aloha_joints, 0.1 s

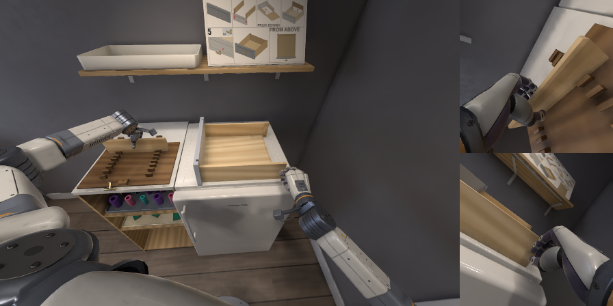R joints 25 31 -53 110 -23 -35 61, 581 -22 64, 64 30 -70, 64 30 71, 6, tips 15 37 125, 21 58 126, 4 57 125, -13 58 122, -27 60 109. L joints 56 79 -66 76 46 -56 30, 521 700 73, -18 37 -91, -90 -43 0, 37, tips 15 -21 124, 21 -72 125, 4 -72 125, -13 -73 122, -27 -75 109. Torso joints 708. Base. Head 22 43. Camera 127 31 575, 68 27 -68, 37 -93 0
[0.974, 1.378, -1.150, 1.332, 0.808, -0.971, 0.527, 0.38, 0.015, -0.021, 0.124, 0.021, -0.072, 0.125, 0.004, -0.072, 0.125, -0.013, -0.073, 0.122, -0.027, -0.075, 0.109, 0.440, 0.533, -0.926, 1.922, -0.405, -0.617, 1.070, 0.06, 0.015, 0.037, 0.125, 0.021, 0.058, 0.126, 0.004, 0.057, 0.125, -0.013, 0.058, 0.122, -0.027, 0.060, 0.109, 0.708, 0.000, 0.000, 0.000, 0.382, 0.749]

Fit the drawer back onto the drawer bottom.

[0.974, 1.378, -1.150, 1.333, 0.808, -0.971, 0.527, 0.30, 0.015, -0.025, 0.124, 0.021, -0.068, 0.125, 0.004, -0.068, 0.125, -0.012, -0.067, 0.122, -0.028, -0.071, 0.109, 0.439, 0.533, -0.926, 1.922, -0.405, -0.617, 1.070, 0.06, 0.015, 0.036, 0.125, 0.021, 0.058, 0.126, 0.004, 0.057, 0.125, -0.013, 0.058, 0.122, -0.027, 0.060, 0.109, 0.708, 0.000, 0.000, 0.000, 0.381, 0.749]
